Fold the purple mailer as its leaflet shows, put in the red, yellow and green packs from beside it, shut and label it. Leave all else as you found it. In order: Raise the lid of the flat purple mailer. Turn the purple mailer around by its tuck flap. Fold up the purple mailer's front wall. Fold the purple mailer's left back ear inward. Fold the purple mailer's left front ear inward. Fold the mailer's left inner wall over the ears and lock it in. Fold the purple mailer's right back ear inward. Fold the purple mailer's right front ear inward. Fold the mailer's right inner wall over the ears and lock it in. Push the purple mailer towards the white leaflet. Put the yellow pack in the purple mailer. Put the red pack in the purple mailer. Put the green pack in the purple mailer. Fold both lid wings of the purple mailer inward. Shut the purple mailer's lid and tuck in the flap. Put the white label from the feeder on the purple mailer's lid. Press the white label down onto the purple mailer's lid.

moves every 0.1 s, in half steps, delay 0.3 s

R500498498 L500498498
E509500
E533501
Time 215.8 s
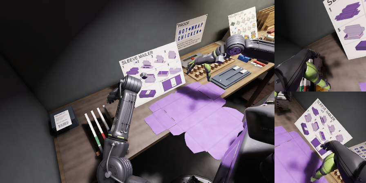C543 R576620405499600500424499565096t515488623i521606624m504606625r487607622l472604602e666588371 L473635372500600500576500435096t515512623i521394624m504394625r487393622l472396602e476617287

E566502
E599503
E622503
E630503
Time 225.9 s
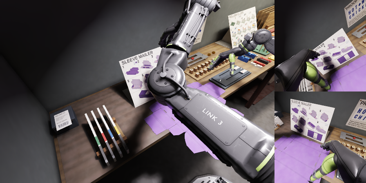C543 R608620414470585456440518578096t515488623i521606624m504606625r487607622l472604602e693606373 L540578402500600500553500415096t515512623i521394624m504394625r487393622l472396602e517560319

hold
hold
R498500496t500506501i500494501m500493500r500493500l500495503 L495516486490518513500t500494501i500506501m500507500r500507500l500505503
R497504498499500502500t500512501i500488501m500488500r500488500l500491505 L492534474484534525500t500489501i500512501m500512500r500512500l500509505
R497508498t500513501i500486501m500488500r500488500l501491504 L491542468480542530500t500487501i500514501m500512500r500512500l500509504
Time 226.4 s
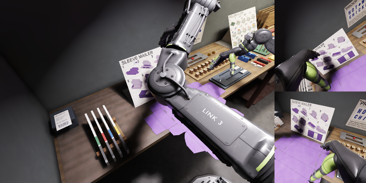C543 R609619414470585456440518578096t515488623i521606624m504606625r487607622l472604602e693606373 L540578402500600500553500415096t515512623i521394624m504394625r487393622l472396602e517560319

R497508498499500502500t500512500i500489500m500488500r500488500l501490504 L492542467477544531500t500488500i500511500m500512500r500512500l501510504
R498508496t500512500i500489500m500488500r500488500l500492503 L492544467476544532500t500488500i500511500m500512500r500512500l501508503
R498508496499498502500t500512500i500489500m500488500r500488500l500484502 L493544465476544532500t500488500i500511500m500512500r500512500l500517502
R497510498t500512500i500489500m500488500r500488500 L492542467476544529500t500488500i500511500m500512500r500512500l500514501
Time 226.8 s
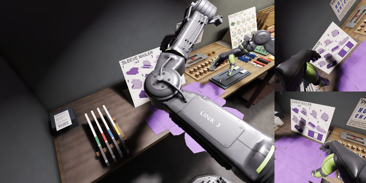C543 R608621414469584456439518577074t515502624i521590626m504592625r488592622l473593607e693607372 L537586396478597489527495404074t515498624i521410626m504408625r488408622l472407607e514562317

R494512498499500502500t500511500i500488500m500488500r500488500l500490499 L492542467474546528500t500489500i500512500m500512500r500512500l500509499
R495512496499500502500t500510500i500488500m500488500r500488500l500491499 L492542467474546528500t500490500i500512500m500512500r500512500l500509499e487504488
R495514496498500503500t500509500i500487500m500488500r500488500l500489500 L493540465474546528500t500491500i500512500m500512500r500512500l500510500e488502489
R495514496t500510500i500488500m500488500r500488500l500488500 L493538465475546527500t500490500i500506500m500505500r500505500l500505500e488502489
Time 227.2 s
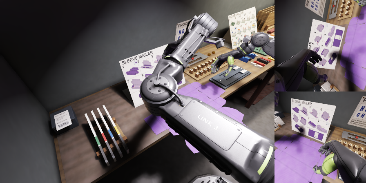C543 R607623414468583455439518577048t515515624i521578626m504578625r488578622l473578610e693607372 L535594390454588484500482402048t515485624i521422626m504422625r488421622l473423610e511564315

R495516496499500502500t500510500i500493500m500494500r500494500l500495500 L493540465474544525500t500497500i500504500m500504500r500504500l500503500
R494514498499500502500t500506500i500495500m500495500r500495500l500495500 L495538466474544525500t500496500
R494518498498500503500t500504500m500497500 L496538465474546525500t500496499i500504499m500503499
R495518496498498503500t500502499i500497499m500498499l500498500 L496538465472548524500t500499500i500501500m500501500
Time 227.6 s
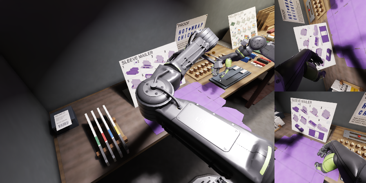C543 R606627414467582453438518576018t515529625i521561626m504562626r488562622l472564609e692609370 L532604383430571490470458414024t515473625i521435626m504434625r488433622l472432609e508565311

R495516496498498503500t501510497i500495498m500497499 L496538465473546523500t500499500i500499500
R494516498t500502500i500501500m500499500 L499536464472546521500
R494518498499500502500 L500536463472546521500
R495518496498500503500 L500536463473548520500
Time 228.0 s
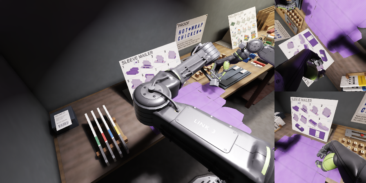C543 R605631414466580452437519575010t515533624i521558625m504560625r488560622l472562609e692611370 L531611377418557502455438435019t515471624i521437625m504436625r488435622l472433609e506566309

R495518496498500503500m500501500 L502536464471548519500e493494492
R494516498498500503500 L503534462471548519500e496492495
R494518498 L504534461471548519500e493498492
R492518497498500503500 L504536461472548517500
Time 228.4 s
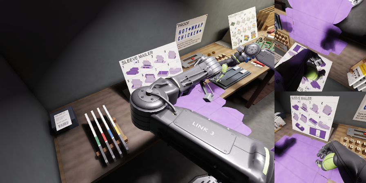C543 R604636414464579450436519575009t515534624i521559626m504559625r488560622l472562609e690613368 L531620370414545525449418472020t515470624i521436626m504436625r488435622l472433609e503567307

R492516497498498503500 L501538461474546518500
R492516497496498502500 L483550465483542522500
R492516497496500502500 L460562473498536526500
R491516496498500503500 L434566481521524528500
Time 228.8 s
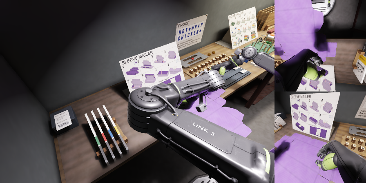C543 R603640414463577448436519574010t515534624i521559626m504560625r488560622l472562609e689615368 L532627363420541544456410503020t515470624i521436626m504436625r488435622l472433609e502566305

R491516496498498503500 L418564486540514530500
R489516494496498502500 L426560475546514529500
R488514496496498502500 L444552461545524531500
R490514497496498502500 L473546445537534530500e480568420
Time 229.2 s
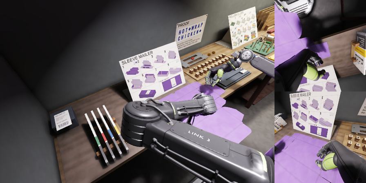C543 R601644414462574445434519573010t515534624i521559626m504560625r488560622l472562609e687618367 L520641360425516565480402502020t515470624i521435626m504436625r488435622l472433609e497575296

R490514497498498503500 L500540430531542528500e481572398
R489514494496498505500 L523534415524548525500e487566383
R489516494495498504500 L544532408517552525500e493552382
R488516496 L560526403512552521500e500538383
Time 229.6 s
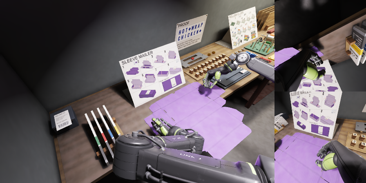C543 R598648413461572443433520571010t515534624i521559626m504560625r488560622l472562609e684619367 L514650350443481580499403476020t515470624i521435626m504436625r488435622l472433609e492589279

R490514497496498502500 L568526406510550517500e507530386
R491514498495498504500 L565544419512548514500e519538407
R491514498 L556568435519544512500e530552443
R491512498498500503500 L537586460525534506500e540572493
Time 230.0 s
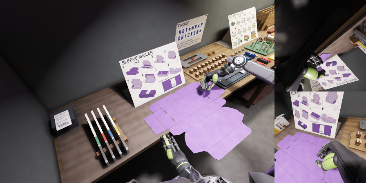C543 R595651412460569440431521569010t515534624i521559626m504560625r488560622l472562609e680620367 L527657330479467592502406466020t515470624i521435626m504436625r488435622l472433609e492598254

R494510498 L520594487530524503500e552586534
R494510498497498500500 L526584515527516500500e561586553
R494510498496498502500 L555556543518510499500
R494508498496498502500 L580528567512506501500
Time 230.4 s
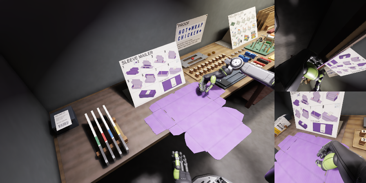C543 R594654412459567438431521569010t515534624i521559626m504560625r488560622l472562609e678622367 L536671320503453588498412453020t515470624i521435626m504436625r488435622l472433609e498608248

R495508496 L592508578507502500500
R495508496499498502500 L596500579
R495508496498500503500 L595500580500500500500e555534556
R494506498498500503500 L588500576500500500500e558530556
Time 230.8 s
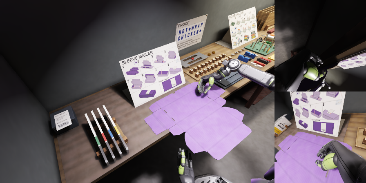C543 R592657412460565435429523567010t515534624i521559626m504560625r488560622l472562609e675622367 L552682333509441580493420441020t515470624i521435626m504436625r488435622l472433609e514627262

R496506499 L577498564e555524546
R497502498 L555498543500500500500
R498500496 L523498519
L503498502
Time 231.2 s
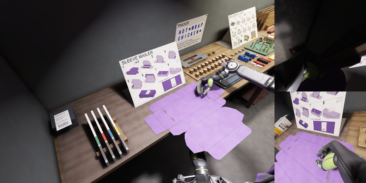C543 R591659412459563434429522566010t515534624i521559626m504560625r488560622l472562609e674623367 L571682349508440580493420440020t515470624i521435626m504436625r488435622l472433609e526633273

hold
hold
hold
hold
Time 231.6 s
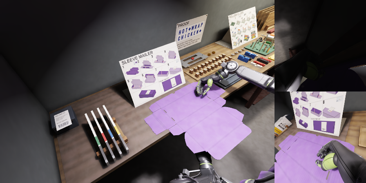C543 R590659412459563434429522566010t515534624i521559626m504560625r488560622l472562609e673623367 L574682352508440580493420440020t515470624i521435626m504436625r488435622l472433609e529634274

L500496497
hold
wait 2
R500508497
R500520497500498500500
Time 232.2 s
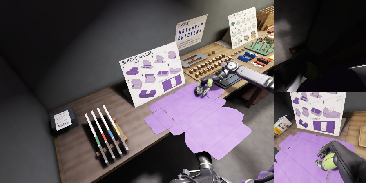C543 R590659412459563434429522566010t515534624i521559626m504560625r488560622l472562609e673623367 L574681352508440580493420440020t515470624i521435626m504436625r488435622l472433609e529634274

R498528496
R498530496498500499500 L501494498500498500500
R500526493 L509470502492492501500
R502524491r499504501l494505502 L520444507480486500500
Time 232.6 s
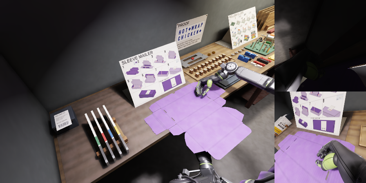C543 R590661412459563434428521566010t515534624i521559626m504560625r488558621l476558608e672623367 L574681352508440580493420440020t515470624i521435626m504436625r488435622l472433609e529634274

Rr498505502l493506502 L534432518468476499500e484496491
Rr498506502l492507502 L546432529458468499500e515508506
Rr498508503l492508502 L557434540452466497500t499503501e547518527
R504524491l492509502 L559434549450466493500t499505501e573520549
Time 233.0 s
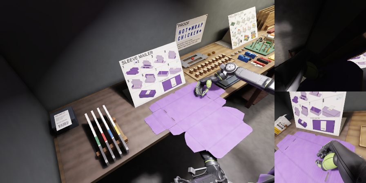C543 R590662413458564435428521567010t515534624i521559626m504560625r489555620l478557607e671624367 L577672353499452588499412452018t516468624i521435626m504436625r488435622l472433609e525633272

Rr498509504l491511503 L557436557451464489500t498507501e592518568
Rr497510504l490511503 L550438564452464487500t498509502
Rr497511504l490512503 L537442567454464485500t497510502
Rr497510504 L522446568456462482500t497511502e588464603
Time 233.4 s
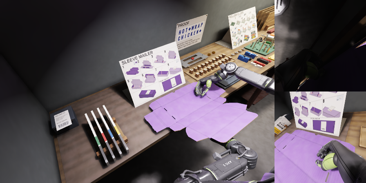C543 R590661413458564436428520567010t515534624i521559626m504560625r488556619l477558608e671624367 L588660363474486596503401487014t517465623i521435626m504436625r488435622l472433609e539637281

Rr497510504l489512502 L498450570459460477500t497511502e555440613
Rr497510504 L473454577464460478500t497511502e529424609
Rr497511504l488512502 L458466581465470477500t497510501e500418594
L448478583466484475500e480416580
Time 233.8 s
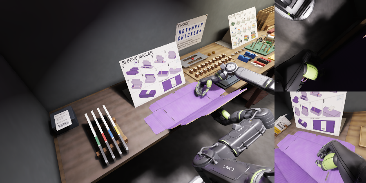C543 R590661412458564436428520567010t515534624i521559626m504560625r488558621l477560609e672624367 L593651375450522584488402518018t516469624i521435626m504436625r488435622l472433609e556630301

Rl487513502 L446496579468492476500e474422563
Rr497512504l486513502 L450508570474496478500t498504501e480432550
L468508543485498486500t499503501e490460527
L484502515t499503501e493484510
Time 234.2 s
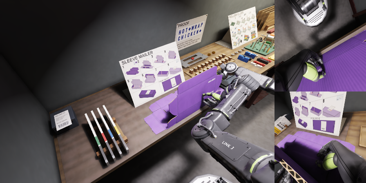C543 R590661412458564435428521567010t515534624i521559626m504560625r488558621l477561609e672623367 L584647391446550568469413539024t514475625i521435626m504436625r488435622l472433609e554614318

Rr497513504l485514501 L500492483503498502500t499503501e482492501
Rt500498500l484514501 L513480455505498506500e470488500
Rt500499500r497513504l484514501 L523472435507498508500t500501500e465480504
L529468424507498508500t502496499e467468511
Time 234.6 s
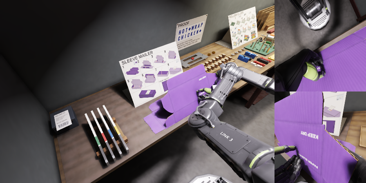C543 R590661412458564435428521566009t515535624i521559626m504560625r488559621l477561609e671623367 L582647394449556565464417544023t513474625i521435626m504436625r488435622l472433609e551608322

Rr497513504l483513501 L534470411505498506500e474456518
Rl484513501 L539472400t501497499e483446522
L541474394t501498500e503462520
Rl485513501 L543476395500496500500e520492510
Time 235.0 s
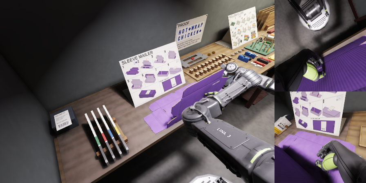C543 R590661412458564435428520567010t515534624i521559626m504560625r487559621l477562609e672624366 L589640377447550568469414539021t515472625i521435626m504436625r488435622l472433609e544602324

Rr497514505l486513502 L539480407e529510504
R502522494l487513502 L532480424t500501500e532508504
R505494494 L520476453492498497500e520494507
R515462494498500496500r498513504l488511501 L511468476487498490500e506476512
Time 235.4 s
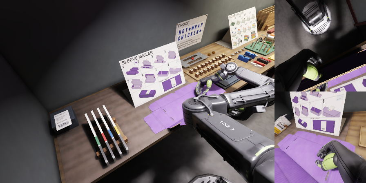C543 R590661412458564436429521567010t515534624i521559626m504560625r487559621l477563609e672624367 L599635355447550568469413539019t515470625i521435626m504436625r488435622l472433609e546598326

R555448493511502488500r499509502l491507500 L509458482484498485500e494460515
R597446490523504480500r502494498l499496500 L511446478480498483500e492448517
R619454484527506473500r502490497l504491499 L508438486478502483500e481438516
R623462482529506471500r502489497l506490499 L497438500476506482500e467432511
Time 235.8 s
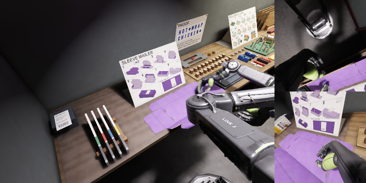C543 R595655412461568438430523568010t515534624i521560626m504560625r485573626l466575610e680622366 L602629347450559564463419546020t515471624i521435626m504436625r488435622l472433609e548594328

R621466485530506473500r501494498l505492499 L481442518478510483500e453432503
R616468489530506473500 L473448530479512484500e452434497
R601472488526504475500r500499499 L474460528482510487500e464440495
R580478490520502480500 L481468523487508490500e474452495
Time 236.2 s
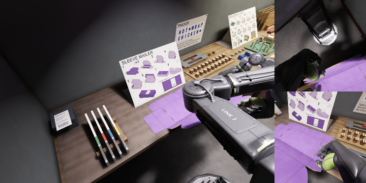C543 R623648410474587457439520577010t515534624i521560626m504560625r487561623l472564610e705610360 L603617347461574554457433560020t515471624i521435626m504436625r488435622l472433609e541580331

R546486492511502488500 L489482512e491476498
Le502490501
R501498498
L500498497
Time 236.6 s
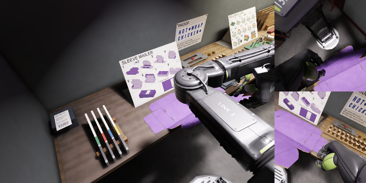C543 R641644409487595472444516581010t515534624i521560626m504560625r487560622l473562609e720595354 L599610352470582548456443569020t515471624i521435626m504436625r488435622l472433609e535570329

hold
hold
hold
L499500494
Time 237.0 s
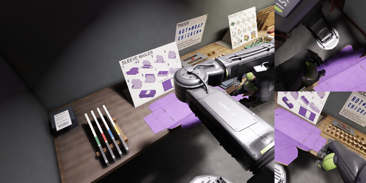C543 R641644409487595472444516581010t515534624i521560626m504560625r487560622l473562609e720595354 L599610352469582549456442569020t515471624i521435626m504436625r488435622l472433609e535569330

hold
hold
hold
B504500500
B513502499
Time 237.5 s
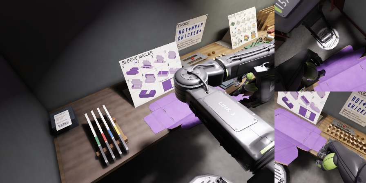C543 R641644409487595472444516581010t515534624i521560626m504560625r487560622l473562609e720595354 L599610352469582549456442569020t515471624i521435626m504436625r488435622l472433609e535570330

B523503499
B526503499
B518502499
hold
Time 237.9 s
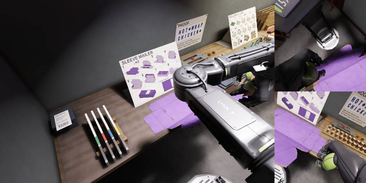C543 R640644411486595472444516582010t515534624i521560626m504560625r487560622l473562609e718596356 L598610353469581549457442569020t515471624i521435626m504436625r488435622l472433609e534570331

hold
hold
hold
hold
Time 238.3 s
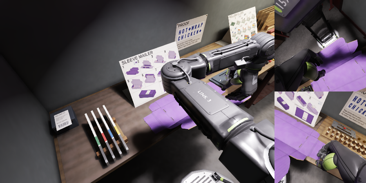C543 R635644417487595472444517581010t515534624i521560626m504560625r487560622l473562609e714595361 L592611360470582548456443569020t515471624i521435626m504436625r488435622l472433609e529569338

L491502508
hold
hold
hold
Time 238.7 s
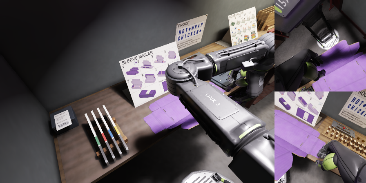C543 R636644416487595472444516582010t515534624i521560626m504560625r487560622l473562609e714595361 L594610359469582549457442569020t515471624i521435626m504436625r488435622l472433609e529570337

hold
Rt500488500i500512500m500512500r500512500l500509500 L509516472505500504500e503480502
Rt500476500i500521500m500519500r500519500l499521501 L518536449509502504500e509470504
Rt500467500i500532500m500531500r500527501l499531498 L522548437512502507500e517482507
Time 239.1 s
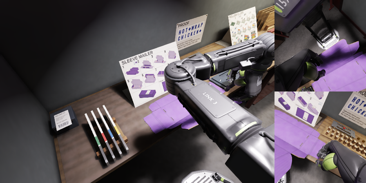C543 R635644416487595472444516582010t515534624i521560626m504560625r487560622l473562609e714595361 L594610359469582549457442569020t515471624i521435626m504436625r488435622l472433609e529570337

Rt500473500i500528500m500525501r500526500l499525496 L518550441512502507500
Rt500483499m500519499r500519499l501515495 L506548472506502505500
Ri500507499m500509499r500511499l501507497 L490540507
Rt500497500 L481538526e488538493
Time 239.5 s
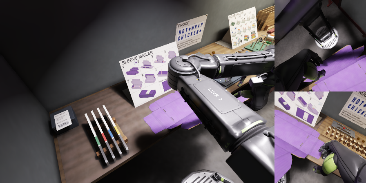C543 R635644416487595472444516582073t515502625i521592626m504590626r487589623l471593608e714595361 L597620348466576556460435565020t515471624i521436626m504436625r488435622l472433609e533566339

L479534525e484550491
L488520513e492534494
hold
hold
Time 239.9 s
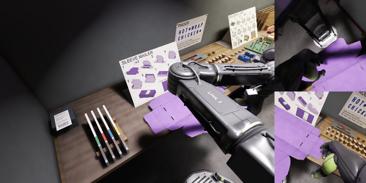C543 R635644417487595472444516582089t515495624i521599625m504599625r487599622l472599605e714596361 L595629352466575556461434564020t515471624i521436626m504436625r488435622l472433609e530574337

L501498496
Lt500495500i500506500m500505500r500505500l500505500
hold
Lt500495500i500506500m500506500r500505500l500505500
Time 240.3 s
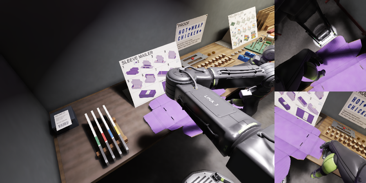C543 R635644416487595472444516582089t515495625i521599625m504599625r487599622l472600605e714595361 L595629352466575556461434564020t515471624i521436626m504436625r488435622l472433609e530575337

Lt500495500i500506500m500506500r500505500l500505500
Lt500496500i500506500m500506500r500505500l500505500
Lt500495500i500507500m500506500r500506500l500505500
Lt500495500m500505500r500506500l500505500
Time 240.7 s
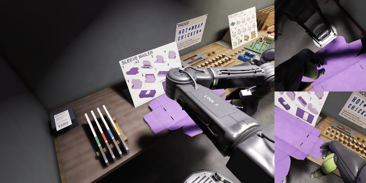C543 R635644416487595472444516582089t515495625i521599625m504599625r487599622l472600605e714595361 L594629352466575556461434564009t515466624i521442626m504442626r488441622l472438609e530575337

Lt500495500l501505500
Lt500497499i500503499m500502499
Lt501491497i499506498m500503499
L500494497498500499500t501490496i499507497m500503498
